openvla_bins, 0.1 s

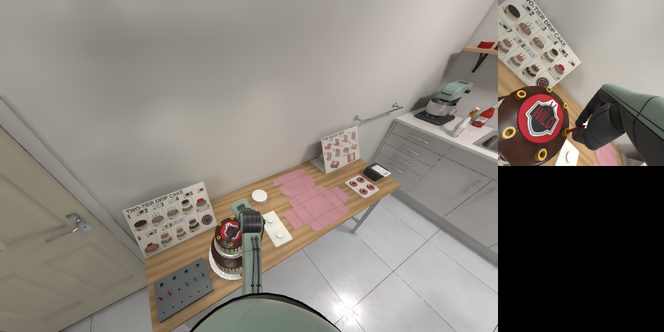R -28 248 841, 18 58 79, -48 -65 59, 0, tips 20 42 149, 22 67 151, 8 52 82, -13 49 72. Base. Head 13 42. Camera 1816, 0 -74 -67

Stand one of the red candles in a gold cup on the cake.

128 128 128 128 128 128 3 128 126 128 127 130 128 128 128 128 128 128 128 128 128 128 128 128
